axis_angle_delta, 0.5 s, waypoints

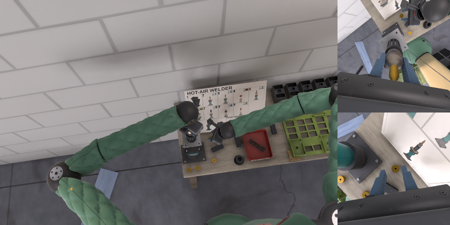R 643 -89 72, 27 29 -92, 73 -68 0, 35. L 602 38 417, 0 -1 -100, -84 -54 0, 37. Camera 209 124 1621, 39 -2 -92, -32 -94 -11

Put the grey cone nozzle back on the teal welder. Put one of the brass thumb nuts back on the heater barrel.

right position: 0.0 0.0 -2.4; rotation: 0.68 -0.64 0.37 1.8
left position: 0.1 0.0 0.1; gripper: 2.9
